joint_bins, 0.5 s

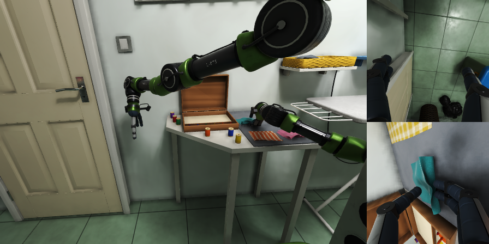R joints -43 1 105 -72 -46 -113, 576 40 818, 74 0 -67, -67 1 -74, 22, tips 0 -20 146, 12 19 146, -12 19 147. L joints 42 64 21 -28 -115 -47, 529 682 818, 0 0 -100, -100 0 0, 126, tips 0 75 145, 12 -74 147, -12 -74 147. Torso joints 494. Base. Camera -313 480 1200, 92 -5 -39, -7 -100 -4

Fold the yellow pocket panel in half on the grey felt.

124 125 147 153 113 100 60 128 125 127 128 131 128 128 131 127 128 128 128 128 128 128 255 128 128 128 128 128 128 128 128 128 128 128 128 128
